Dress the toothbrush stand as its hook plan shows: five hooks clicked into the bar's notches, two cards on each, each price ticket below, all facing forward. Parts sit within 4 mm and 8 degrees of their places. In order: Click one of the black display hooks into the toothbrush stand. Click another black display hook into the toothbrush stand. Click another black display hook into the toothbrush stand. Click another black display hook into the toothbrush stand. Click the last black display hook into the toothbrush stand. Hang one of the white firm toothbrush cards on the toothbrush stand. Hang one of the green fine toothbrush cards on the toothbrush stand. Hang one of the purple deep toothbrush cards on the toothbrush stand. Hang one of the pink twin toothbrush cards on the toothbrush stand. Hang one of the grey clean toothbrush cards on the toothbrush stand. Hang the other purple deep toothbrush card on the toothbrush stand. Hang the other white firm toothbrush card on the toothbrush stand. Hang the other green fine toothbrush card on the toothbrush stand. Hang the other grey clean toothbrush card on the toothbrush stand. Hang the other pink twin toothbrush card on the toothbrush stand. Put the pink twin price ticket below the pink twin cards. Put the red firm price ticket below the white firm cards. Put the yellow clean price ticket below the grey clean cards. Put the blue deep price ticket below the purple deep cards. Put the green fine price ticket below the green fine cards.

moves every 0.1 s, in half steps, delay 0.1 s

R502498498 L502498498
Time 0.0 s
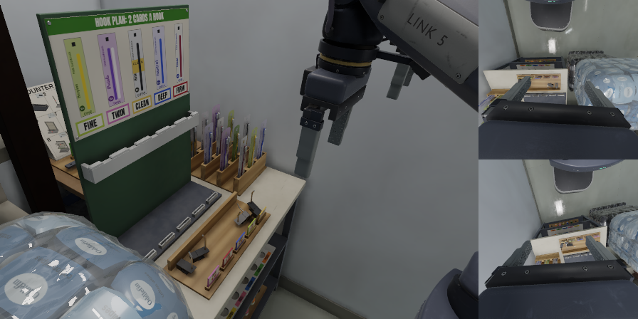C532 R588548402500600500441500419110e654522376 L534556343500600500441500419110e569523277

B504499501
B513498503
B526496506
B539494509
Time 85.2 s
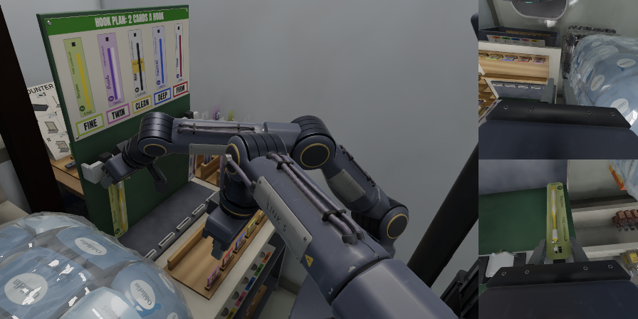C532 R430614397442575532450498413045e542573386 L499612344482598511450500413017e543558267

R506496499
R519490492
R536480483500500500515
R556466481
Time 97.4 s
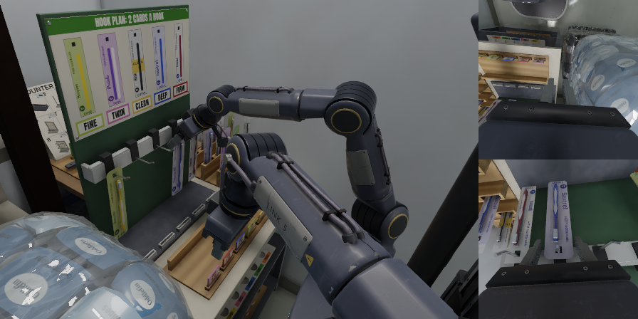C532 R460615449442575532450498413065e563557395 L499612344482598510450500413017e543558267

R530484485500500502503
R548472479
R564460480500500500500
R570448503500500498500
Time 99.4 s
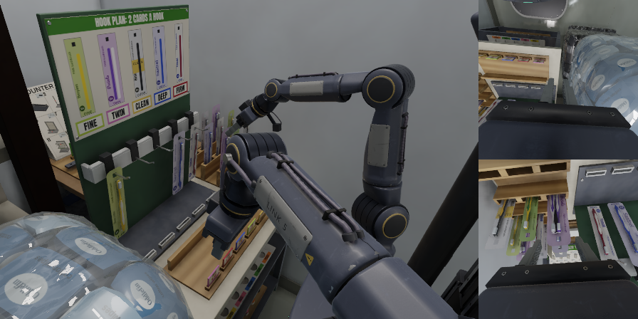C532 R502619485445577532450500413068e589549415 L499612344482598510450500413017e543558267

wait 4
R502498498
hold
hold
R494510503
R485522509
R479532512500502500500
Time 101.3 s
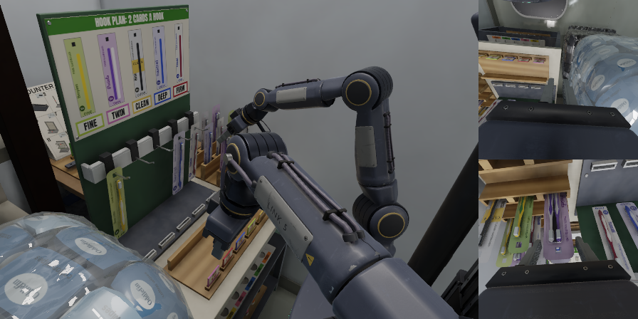C532 R495629488445577532450500414068e579553419 L499612344482598510450500414017e543558267

R502498498
hold
hold
R502496498
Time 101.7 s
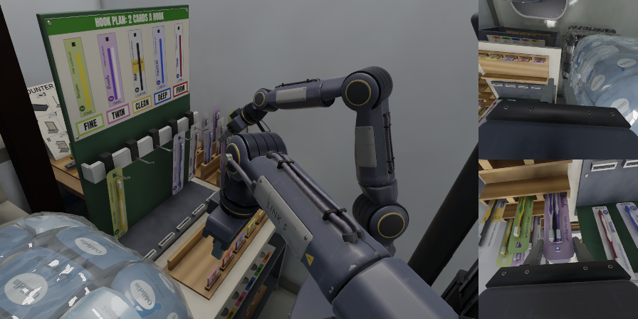C532 R495629488445577532450500414057e579553419 L499612344482598510450500413017e543558267

R502480498e499498490
R502456500500500500504
R502428498
R504404498
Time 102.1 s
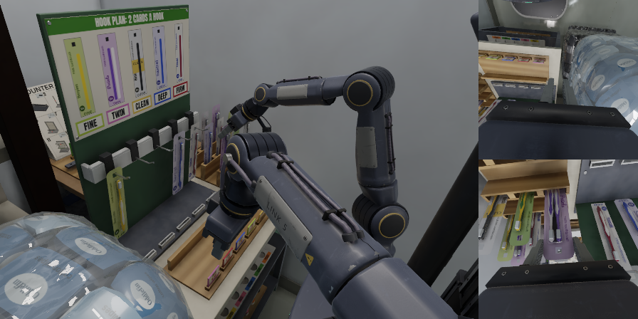C532 R495623488445577532450500414057e580552417 L499612344482598510450500413017e543558267

R511396493
R518404482
R515434449
R500470418e536484457
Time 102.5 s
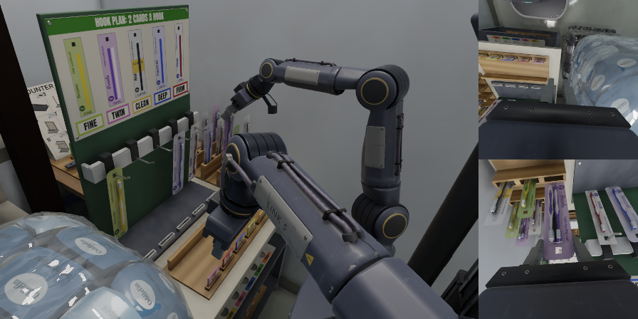C532 R498603486445577532450500414057e586550414 L499612344482598510450500413017e543558267

R476496399
R456506393
R448510394
R448510398
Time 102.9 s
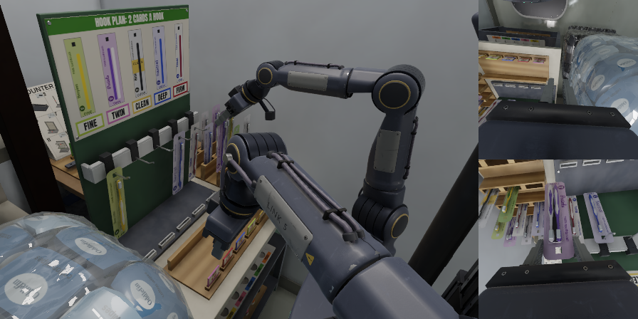C532 R492602465445577532450500414057e590547405 L499612344482598510450500413017e543558267

R448510396
R448512398e464510438
R446512398
R448510400
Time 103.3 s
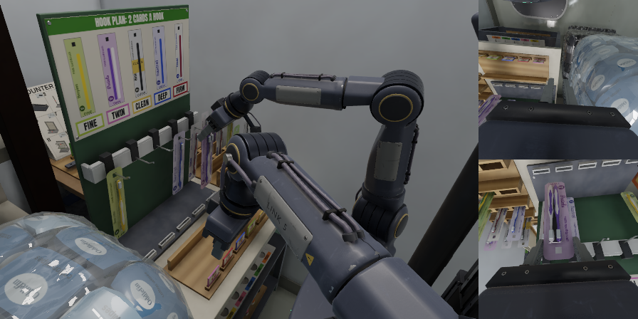C532 R481605444445577532450500414057e584548393 L499612344482598510450500413017e543558267

R446510396
R446510396
R448510398498500498500
R446510398
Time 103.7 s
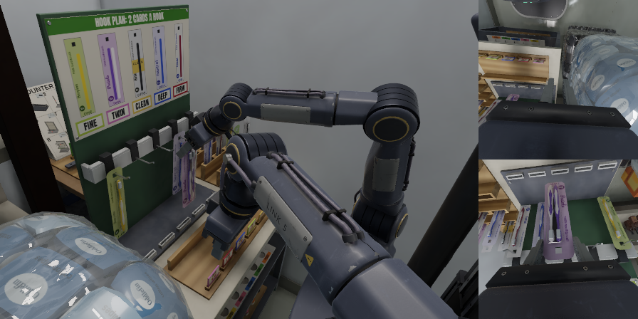C532 R469607423445577532450500414057e576552380 L499612344482598510450500413017e543558267

R445512408
R447510428e454534457
R453510463
R466506499
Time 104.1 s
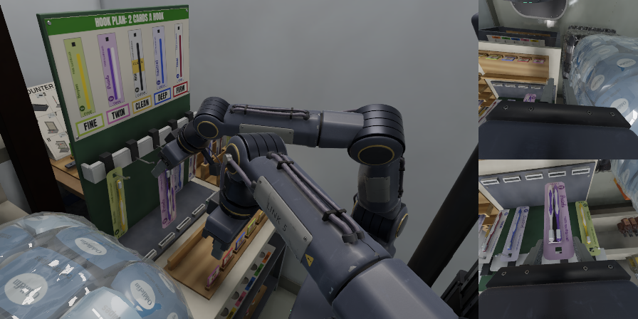C532 R458610405446578532449500414057e567559370 L499612344482598510450500414017e543558267

R481502512
hold
hold
hold
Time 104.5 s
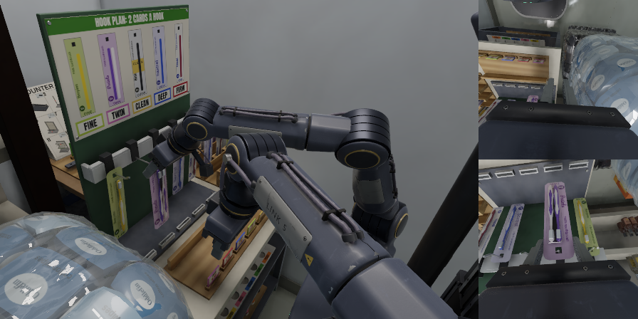C532 R454611406446578531450500414057e562562370 L499612344482598510450500413017e543558267

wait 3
R504498502
hold
R504498502
hold
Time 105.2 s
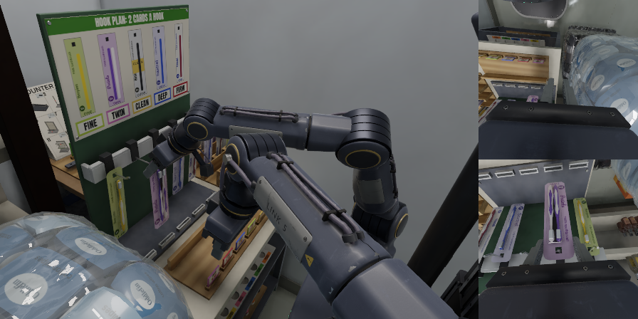C532 R454611406446578531450500414057e562561370 L499612344482598510450500413017e543558267

hold
R493502507502500500500
R485504513
R480508516
R481510514500500504500
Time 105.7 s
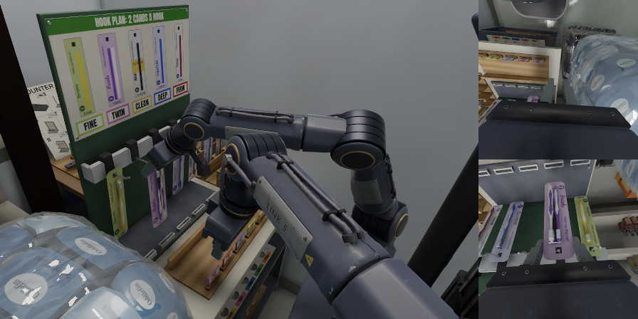C532 R451612408446578532450501414057e560562371 L499612344482598510450500413017e543558267

R479510514
R479510514500500504500
R474506518502498504500
R470502519501498506500
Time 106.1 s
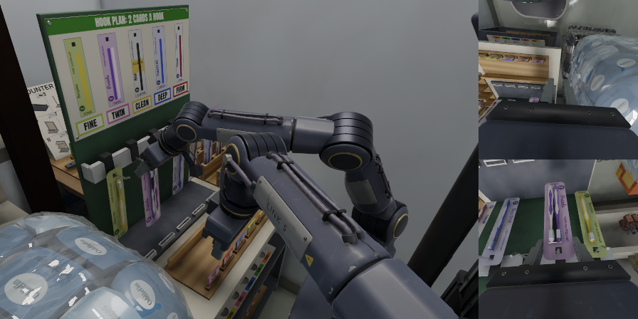C532 R446614411444576532450499414057e556565373 L499612344482598511450500413017e543558267

R472500517
R477500514500500504500
R487500509
hold
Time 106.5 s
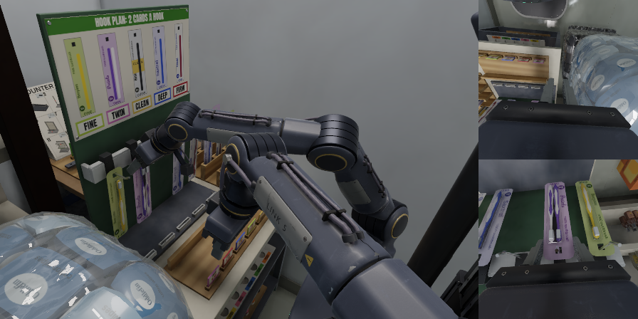C532 R440615414442575532450498413057e551568376 L499612344482598510450500413017e543558267

hold
R504498500500500500514
R502498500500500500512
hold
hold
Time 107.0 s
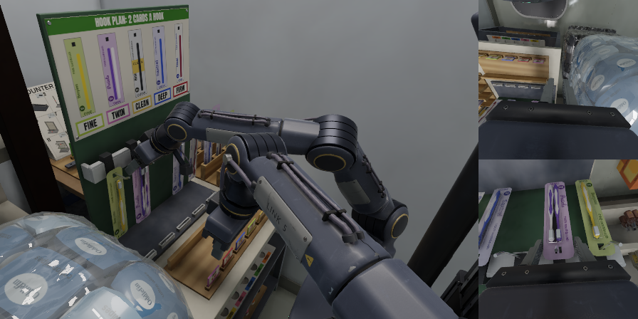C532 R440615414442575532450498413070e550568376 L499612344482598511450500413017e543558267

R506496501
R519490494
R534482485500500502503
R556472477
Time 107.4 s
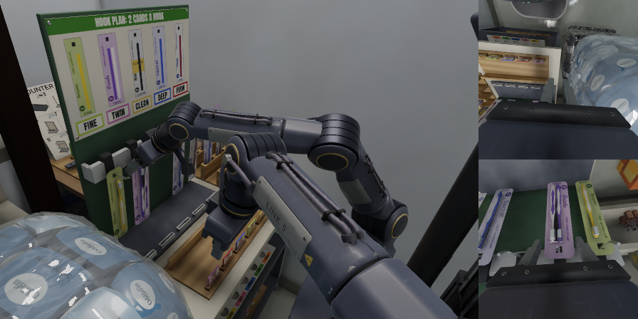C532 R442614413442575532450498413069e551567376 L499612344482598510450500413017e543558267

R576464481
R592464505500502498500
R597468534
R599474554500500498500e582458522
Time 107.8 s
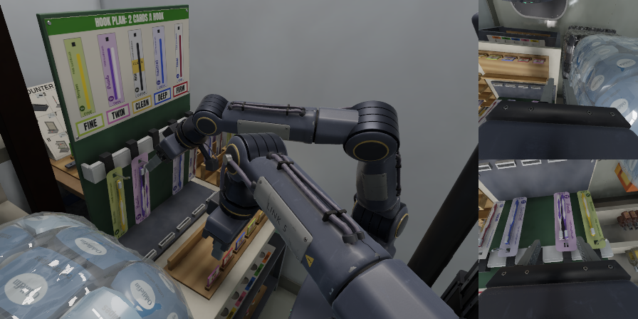C532 R458607412441574532450498413072e566559373 L499612343482598511450500414017e543558267

R598478562
R592482567500500498500
R587486577
R580492582
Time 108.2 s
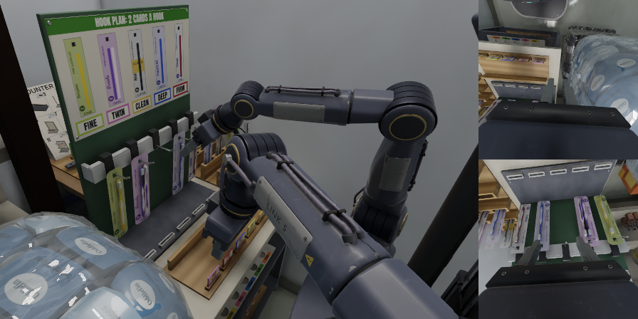C532 R477603425442575532450499413072e583550379 L499612344482598510450500414017e543558267

R576496588
R573498592500502498500
R569500593
R569500591500500498500e543496552
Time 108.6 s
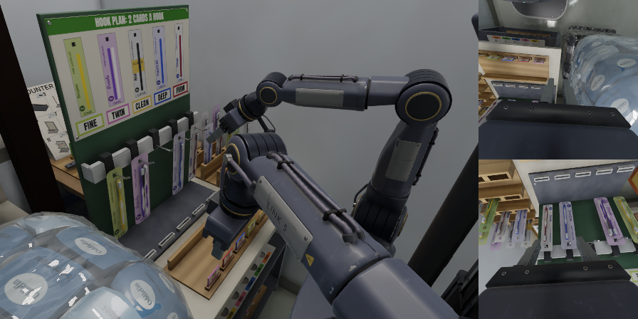C532 R492602443443575532450499414072e595546392 L499612344482598511450500414017e543558267

R569502591502500498500e545500553
R568500589502500498500e545504557
R569500593
R569500593
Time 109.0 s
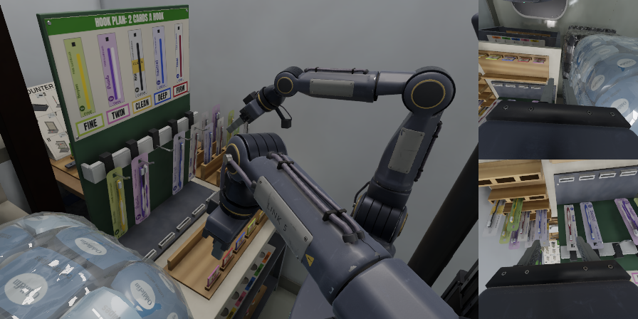C532 R506603463443576532450500413072e605546404 L499612344482598511450500414017e543558267

R567502591500502498500
R561506592
R557508594500500498500
R547512593e458496500
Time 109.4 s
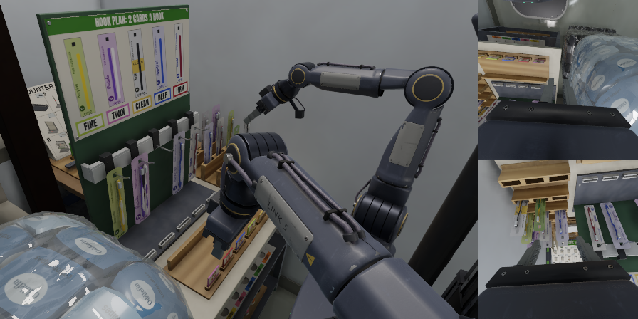C532 R519604482444576533450500413072e613549416 L499612344482598510450500413017e543558267

R534514586e428492493
R524518585e421500508
R521522591502502498500
R515530592
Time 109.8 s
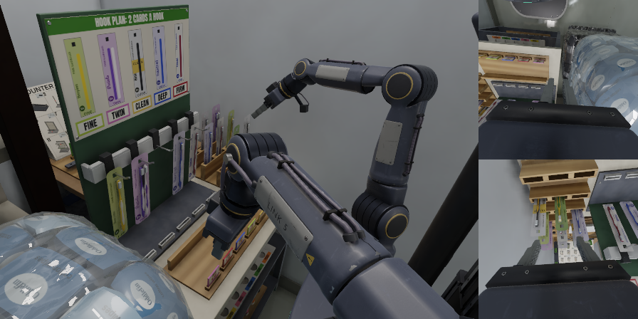C532 R525607501444577532450501413072e602548416 L499612344482598510450500413017e543558267

R500540582
R489548567
R484542541
R486530519
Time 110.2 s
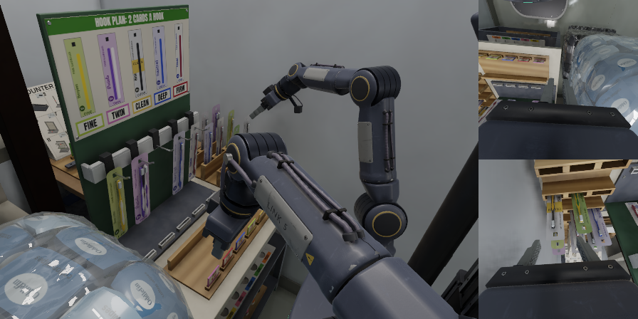C532 R524616517445577533450501413072e587553426 L499612344482598510450500413017e543558267

R491514505
R498504500500500500500
R500498498
hold
hold
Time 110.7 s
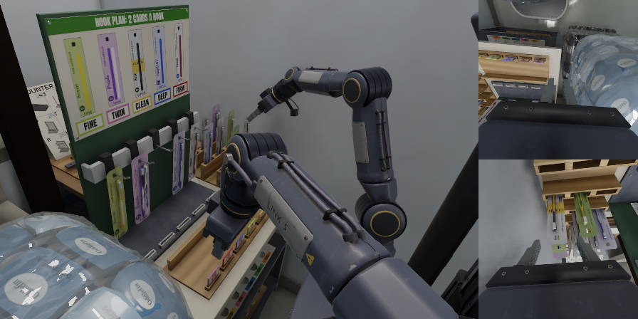C532 R522619518445577533450501413072e583555428 L499612344482598510450500414017e543558267

hold
hold
hold
R500498496
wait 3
R494512503500500500488
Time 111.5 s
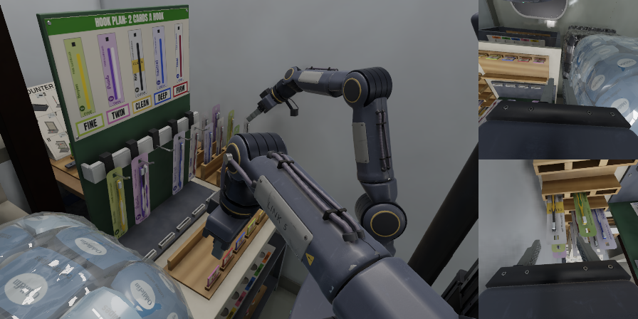C532 R522619518445577533450501414072e583555428 L499612344482598510450500413017e543558267

R485524511
R478534516
R476536516
R479534514
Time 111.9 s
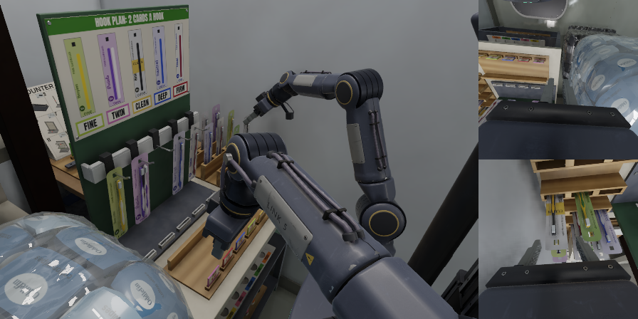C532 R518625520445577533450501413063e580557431 L499612344482598510450500413017e543558267

R483528510
R489514505
R496502502
hold
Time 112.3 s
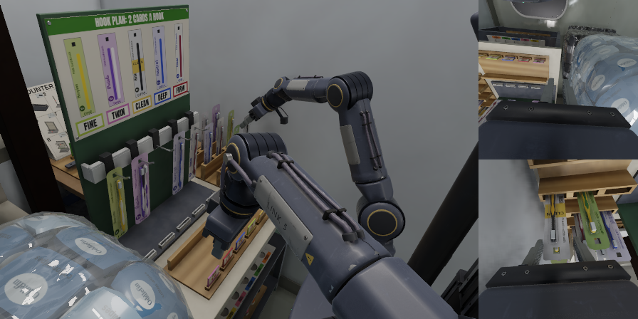C532 R515630522445577533450501414060e576560434 L499612344482598510450500414017e543558267

hold
R502498498500500500482
hold
hold
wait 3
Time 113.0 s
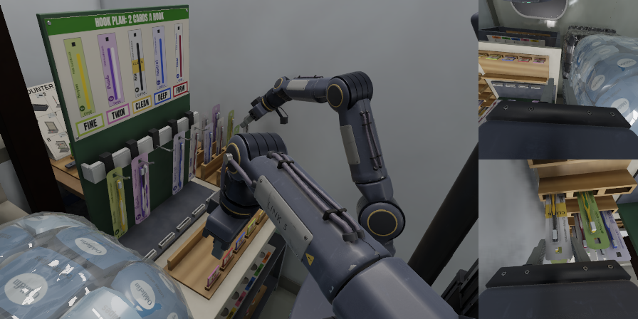C532 R515630522445577533450501414050e575560434 L499612344482598510450500413017e543558267

hold
R502498498500498500493
R502488498
R500472500
R502444498e499492486
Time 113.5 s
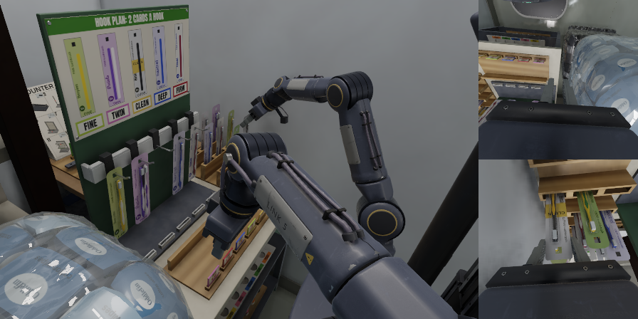C532 R515628522445577532450501413049e576560434 L499612344482598510450500413017e543558267

R502418498e502490482
R504400496e510488481
R511394493e516486483
R515414473e525478472
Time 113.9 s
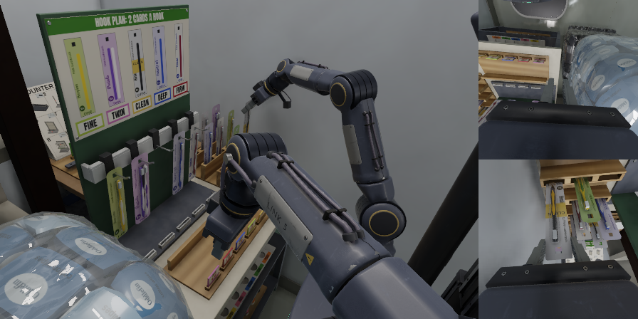C532 R515611522445577533450501413049e577558431 L499612344482598510450500413017e543558267

R512450441e539468452
R493482413e544466440
R469494403e534472439
R452498399500500500500e520480442
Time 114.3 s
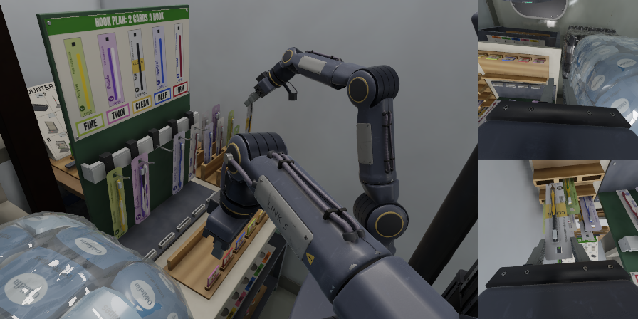C532 R516602509445577533450501413049e584552423 L499612344482598510450500413017e543558267

R446500400
R448500400
R448498398
R448498400
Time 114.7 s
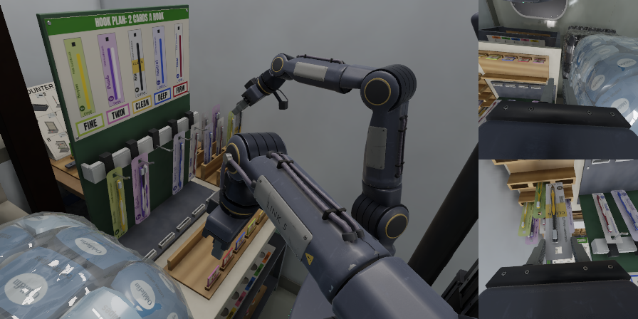C532 R505602488445577533450501413049e587549411 L499612344482598510450500413017e543558267

R448500400e484496440
R450504401
R450510399
R450512399
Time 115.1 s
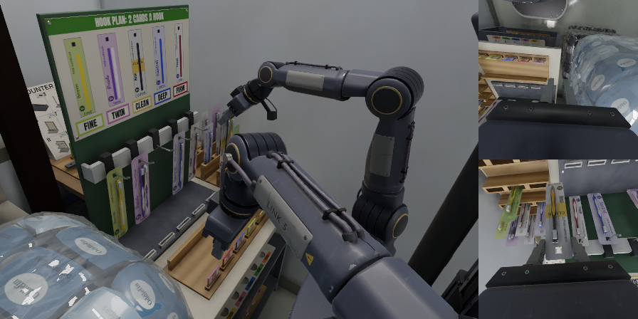C532 R494603467445577533450501413049e585548399 L499612344482598510450500413017e543558267

R451512403498500500500
R450512399
R450512401e470518435
R450512401
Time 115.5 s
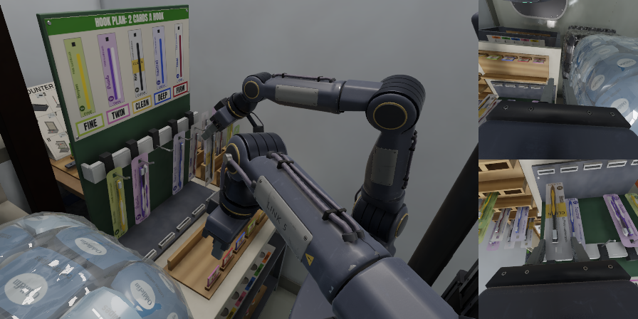C532 R483606447445577532450501413049e581549387 L499612344482598510450500413017e543558267

R450512399498500500500
R451512409
R448514418
R451512449
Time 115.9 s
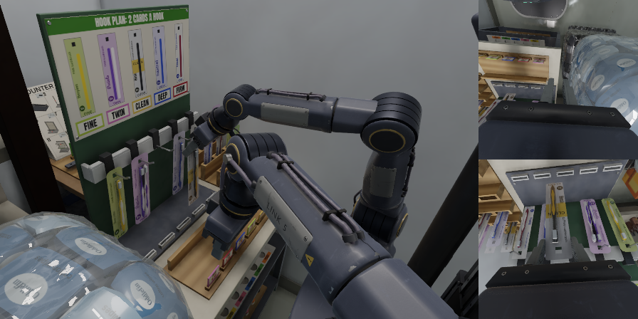C532 R472609427445577532450500413049e574554374 L499612344482598510450500413017e543558267

R459508484
R475504508
R489500509
hold
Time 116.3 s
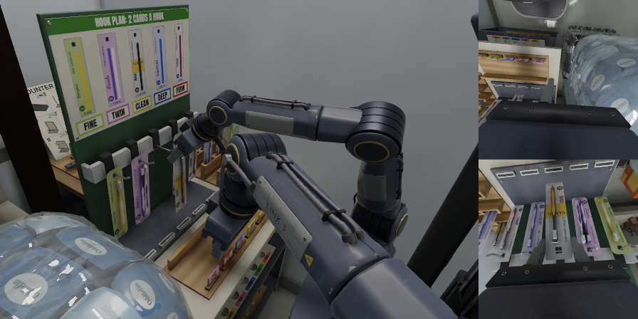C532 R464611423446578532450500413049e567558372 L499612344482598510450500413017e543558267

hold
R504498502
hold
hold
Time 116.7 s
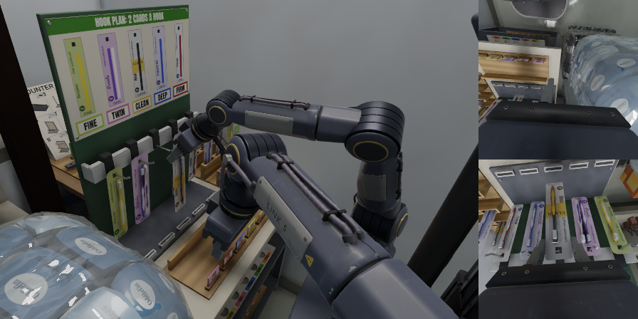C532 R464611423445577532450500413049e567558372 L499612344482598510450500414017e543558267

hold
hold
hold
R504498502
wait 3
R493500505
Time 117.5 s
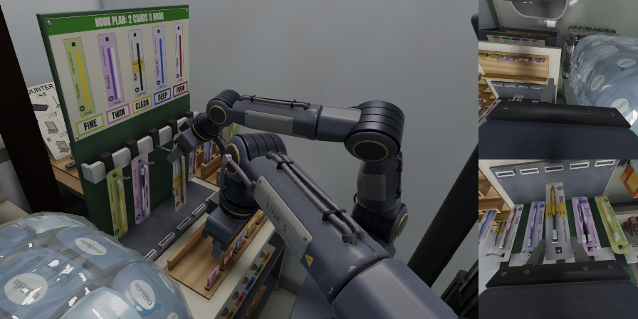C532 R464611424445577532450500413049e567558372 L499612344482598510450500413017e543558267

R485504513
R480508516
R480510516498500502500
R479510512500500504500
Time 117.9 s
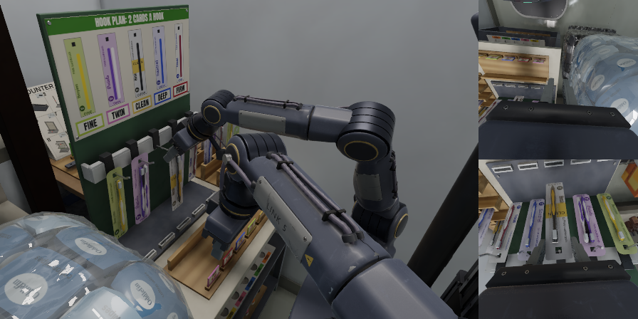C532 R461612426445578532450500413049e564559374 L499612344482598510450500413017e543558267

R477510514500500504500
R472506515500500504500e471516507
R470502519499500506500
R470500519501500506500
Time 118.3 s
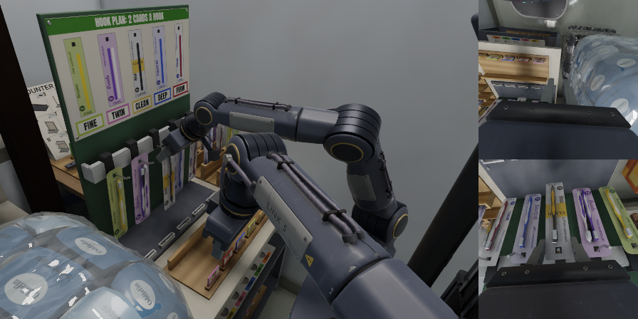C532 R455614429444576531450498413049e559562376 L499612344482598511450500413017e543558267

R476500516
R485500509
R496498504500500502500
R502498500
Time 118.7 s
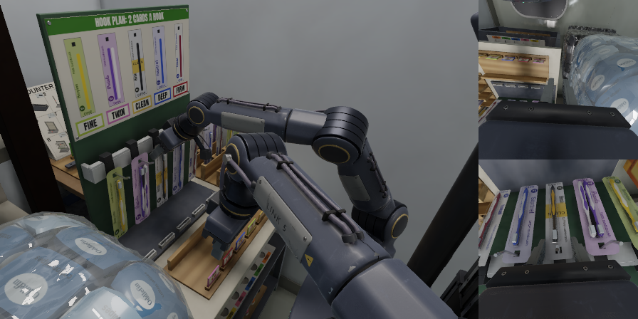C532 R450615431442575532450498413049e554564378 L499612344482598510450500413017e543558267

hold
R504498500500500500514
R504498500500500500512
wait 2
R502498500
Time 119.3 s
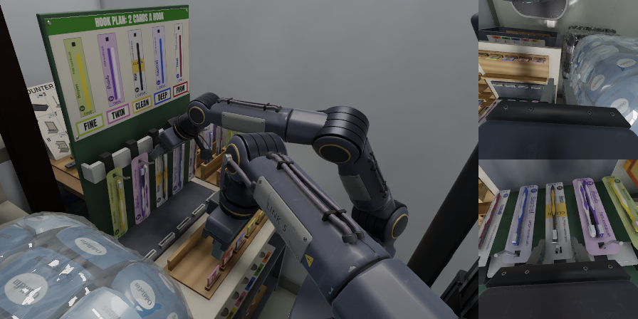C532 R450615431442575532450498413049e555564378 L499612344482598511450500413017e543558267

hold
R504498498
R515492493
R532484485500500500507
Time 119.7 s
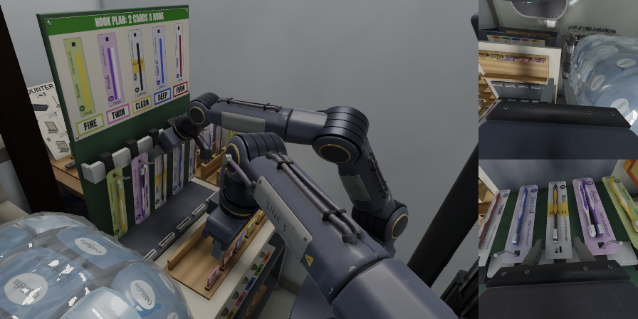C532 R450615431442575532450498413061e555564378 L499612344482598510450500413017e543558267

R552472479
R571464477
R583460494
R593460517
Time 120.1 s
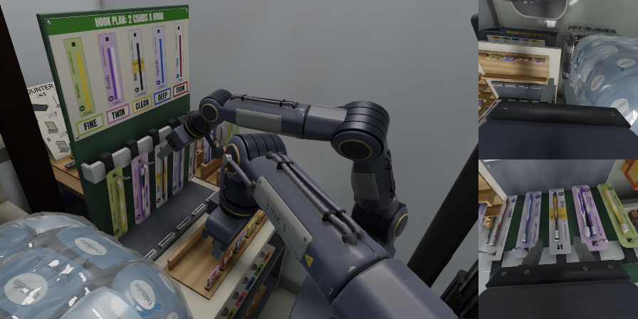C532 R459610427441575532450497413061e564559375 L499612344482598510450500413017e543558267

R590468543500500498500e571466517
R584476561e559472530
R571486579
R559494590500500498500
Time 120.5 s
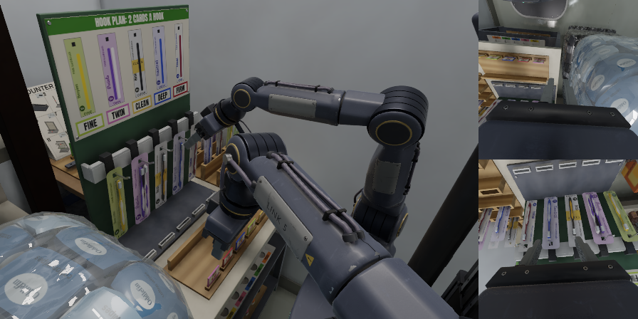C532 R477603435442575532450498413068e580551378 L499612344482598510450500414017e543558267

R553500596500500496500
R551502597
R547504597
R544506601500500498500e502498557
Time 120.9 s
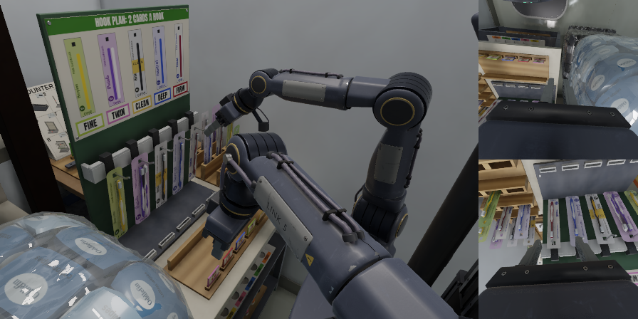C532 R488603454443576531451499413068e585548391 L499612344482598511450500413017e543558267

R530510599
R516518598
R500528600
R487536595500502498500
